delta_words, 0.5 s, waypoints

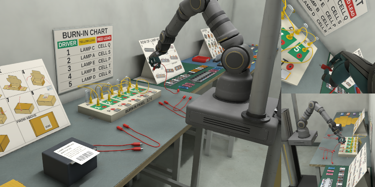R 91 344 1454, 18 97 17, -65 -2 76, 1, tips 15 31 90, 15 52 91, 5 38 52. Base. Camera 499, 1 32 95, 100 -2 0

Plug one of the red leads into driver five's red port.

R left 34 near 7 tipaway 12 ccw 18 tipright 10 close 1t500506497i501494497m500500500 B500500500
